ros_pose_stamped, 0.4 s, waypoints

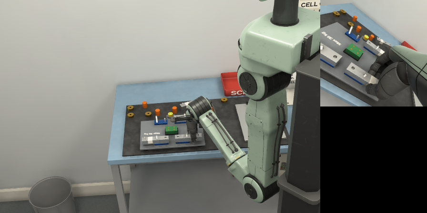R 475 -122 58, 3 1 -100, 71 -71 2, 19, tips 19 37 149, 31 75 150, 8 75 150, -13 52 68. Base. Camera -502 911 1222, 61 -54 -58, -70 -71 -8
pose: {position: {x: 0.4750, y: -0.1217, z: 0.0584}, orientation: {x: 0.924, y: 0.383, z: 0.014, w: 0.002}}
gripper: {position: 0.0194}
thumb: {thumb_x: 0.0193, thumb_y: 0.0367, thumb_z: 0.1485}
index: {index_x: 0.0312, index_y: 0.0750, index_z: 0.1501}
middle: {middle_x: 0.0084, middle_y: 0.0755, middle_z: 0.1498}
ring: {ring_x: -0.0133, ring_y: 0.0516, ring_z: 0.0677}
base: {forward: 0.0000, left: 0.0000, turn_left: 0.000}

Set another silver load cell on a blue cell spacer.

pose: {position: {x: 0.4751, y: -0.1215, z: 0.0581}, orientation: {x: 0.924, y: 0.383, z: 0.014, w: 0.002}}
gripper: {position: 0.0225}
thumb: {thumb_x: 0.0194, thumb_y: 0.0355, thumb_z: 0.1476}
index: {index_x: 0.0312, index_y: 0.0765, index_z: 0.1502}
middle: {middle_x: 0.0082, middle_y: 0.0775, middle_z: 0.1499}
ring: {ring_x: -0.0133, ring_y: 0.0517, ring_z: 0.0677}
base: {forward: 0.0004, left: 0.0000, turn_left: 0.000}
